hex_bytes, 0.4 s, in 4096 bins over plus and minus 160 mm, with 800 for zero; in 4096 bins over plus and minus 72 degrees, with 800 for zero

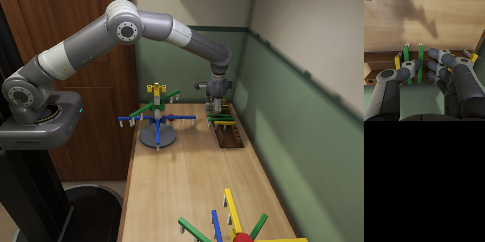R 184 573 912, 7 99 12, -5 -11 99, 14, tips 0 -20 176, 30 17 178, 0 17 178, -30 16 178. Base. Camera 675, 2 58 81, 100 -4 0

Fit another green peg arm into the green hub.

8417EF8028447FC84DEA7800800800800800800800800800800800800800800800
